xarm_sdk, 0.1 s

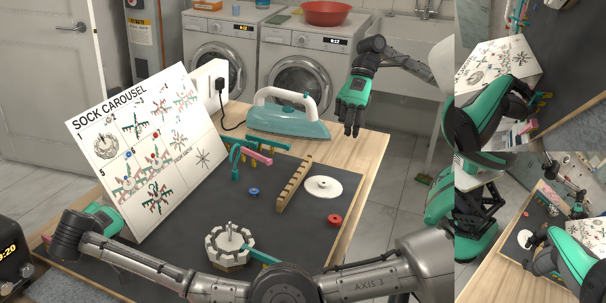R 340 -270 134, 1 1 -100, 2 100 1, 25, tips 15 27 124, 24 67 125, 6 67 125, -10 41 66, -22 40 59. L 704 320 53, 54 -7 -84, 0 100 -8, 5, tips 15 -36 125, 24 -56 126, 6 -56 125, -10 -40 66, -21 -39 59. Base. Camera 184 739 648, 40 -75 -52, -88 -47 0
right.set_servo_cartesian([339.7, -269.6, 133.7, 179.4, 0.4, 179.0])
right.set_gripper_position(218)
right.move_thumb(15.3, 27.2, 123.8)
right.move_index(24.1, 66.9, 125.2)
right.move_middle(6.2, 66.7, 125.2)
right.move_ring(-9.9, 40.6, 65.6)
right.move_little(-21.7, 39.5, 59.2)
left.set_servo_cartesian([703.9, 320.0, 53.1, -174.3, 32.2, -176.8])
left.set_gripper_position(45)
left.move_thumb(14.7, -36.0, 124.6)
left.move_index(23.5, -55.7, 125.5)
left.move_middle(6.0, -56.4, 125.1)
left.move_ring(-9.8, -40.2, 65.9)
left.move_little(-21.4, -39.1, 59.4)
base.move(0.0, 0.0, 0.0)

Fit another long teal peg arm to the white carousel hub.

right.set_servo_cartesian([339.8, -269.6, 133.7, 179.4, 0.4, 179.0])
right.move_thumb(15.4, 26.8, 123.8)
right.move_middle(6.1, 66.0, 125.2)
right.move_ring(-10.0, 40.3, 64.9)
right.move_little(-21.4, 39.4, 58.4)
left.set_servo_cartesian([704.2, 320.0, 64.7, -174.3, 32.3, -176.8])
left.set_gripper_position(0)
left.move_thumb(17.7, -62.0, 113.6)
left.move_index(21.5, -43.7, 120.5)
left.move_middle(5.0, -46.5, 120.1)
left.move_ring(-9.8, -40.2, 63.0)
left.move_little(-20.4, -39.1, 56.4)
